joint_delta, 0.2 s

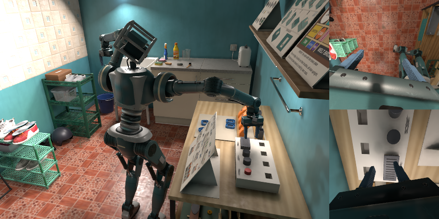R joints 48 114 -82 83 -74 64 118, 166 -706 144, -7 -7 -99, -49 87 -3, 52. L joints 147 -11 110 101 35 78 106, 314 474 412, 0 0 -100, 0 -100 0, 110. Torso joints 392. Base. Camera -1070 -838 870, 79 45 -43, 49 -87 -3

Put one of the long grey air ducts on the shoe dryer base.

R472445590480431553452500
